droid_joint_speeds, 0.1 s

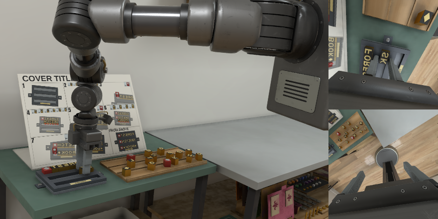R joints 140 3 -89 115 -67 46 -147, 318 8 451, 0 0 -100, 0 -100 0, 110. L joints 88 66 -121 91 -58 -1 -137, 441 537 33, 0 0 -100, -95 -30 0, 29. Torso joints 799. Camera -509 710 430, 90 -39 -21, -37 -92 10

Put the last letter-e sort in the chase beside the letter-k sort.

[-0.01, -0.01, -0.02, -0.02, 0.00, 0.00, -0.03, 0.00, 0.14, 0.00, 0.07, 0.15, -0.22, 0.00, 0.22, 0.74, 0.000]
